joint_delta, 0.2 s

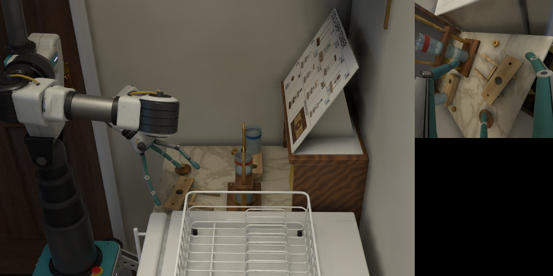R joints 92 13 -115 130 -139 103 135, 430 -38 87, 68 -15 -72, -70 16 -69, 175, tips 0 -74 201, 98 56 193, -97 56 193. Torso joints 322. Base. Camera 648 -1399 1134, -8 83 -55, 100 6 -4

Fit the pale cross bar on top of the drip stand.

R499507492491490485493500t500506500i500500500m501500500 B500500500
